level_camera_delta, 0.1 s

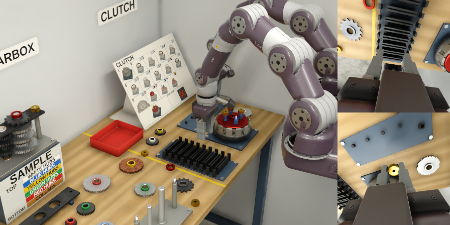R 188 907 1731, 0 100 1, 68 0 74, 24. L 128 884 1401, 1 100 0, 54 0 84, 45. Base. Camera 1019, 0 50 87, 100 0 0

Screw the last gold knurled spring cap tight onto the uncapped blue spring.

R513486468500481500476 L500500500 B500500500
